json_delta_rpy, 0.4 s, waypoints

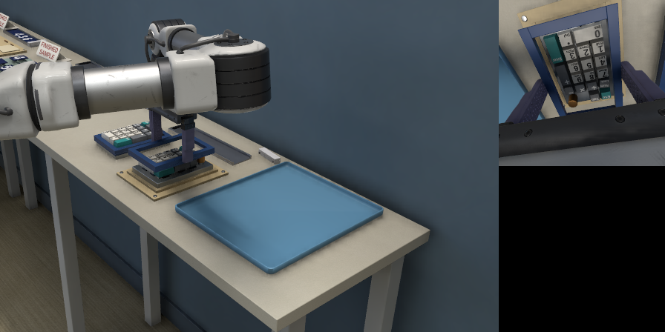R 631 259 66, 0 1 -100, -22 98 1, 99. Base. Camera 225 -798 593, 43 78 -45, 88 -47 3

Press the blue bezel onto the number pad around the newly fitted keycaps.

{"arm": {"position": {"x": 2.1, "y": 1.1, "z": -14.6}, "grip": 0.81}, "base": {"forward": -0.6, "left": -0.1, "turn_left": 0.0}}
